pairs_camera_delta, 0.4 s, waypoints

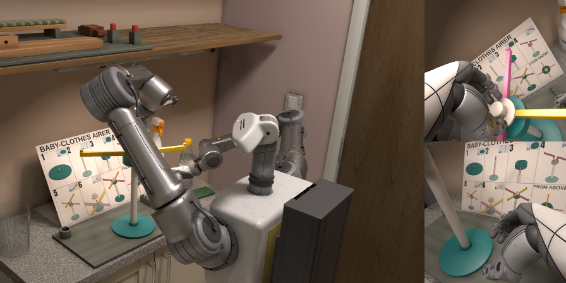R -182 202 1733, -40 88 -27, -86 -25 45, 46, tips 14 20 134, 26 81 135, 7 82 135, -11 44 71. L -252 8 1584, -7 93 36, 77 28 -57, 36, tips 14 -24 134, 26 -76 135, 6 -77 135, -11 -44 69. Base. Camera 922, 8 -93 -36

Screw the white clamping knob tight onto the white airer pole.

R: position x=-1 y=+0 z=+0 grip=+1 thumb thumb_x=+0 thumb_y=+0 thumb_z=+0 index index_x=+0 index_y=+0 index_z=+0 ring ring_x=+0 ring_y=+0 ring_z=+0 | L: position x=-1 y=+0 z=+1 rotation rx=+1.9 ry=-27.0 rz=-10.0 grip=-1 thumb thumb_x=+0 thumb_y=+0 thumb_z=+0 index index_x=+1 index_y=+0 index_z=+0 middle middle_x=+0 middle_y=+0 middle_z=+0 ring ring_x=+0 ring_y=+0 ring_z=+1 | base forward=+0 left=+0 turn_left=+0.0
